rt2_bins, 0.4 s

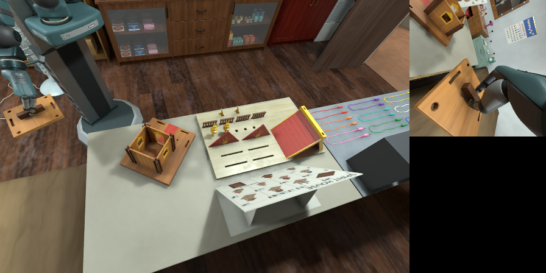R 458 -391 1034, -7 -42 -90, 96 -27 6, 6, tips 15 31 124, 16 58 126, 6 45 63. Base. Camera 1185 -428 1588, -25 49 -84, 83 56 8

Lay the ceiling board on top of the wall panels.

0 166 189 127 131 126 156 255 128 128 128 128 128 128 128 128 128 128 128 128
